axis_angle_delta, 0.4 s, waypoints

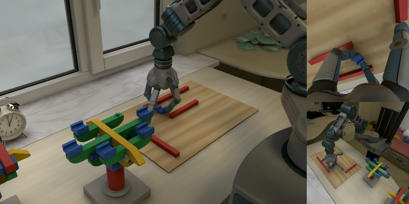R 589 -58 31, 0 0 -100, 92 39 0, 25, tips 0 -22 157, 120 0 141, 0 22 157, -117 0 144. Base. Camera -33 565 568, 63 -59 -51, -68 -73 1

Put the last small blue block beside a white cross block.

position: -1.7 3.3 4.9; rotation: 0.04 -0.05 -1.00 1.1; gripper: 1.0; thumb: 0.0 0.2 -0.1; index: -0.4 0.0 0.3; middle: 0.0 -0.4 -0.2; ring: 0.1 0.0 0.0
base: 0.0 0.0 0.0
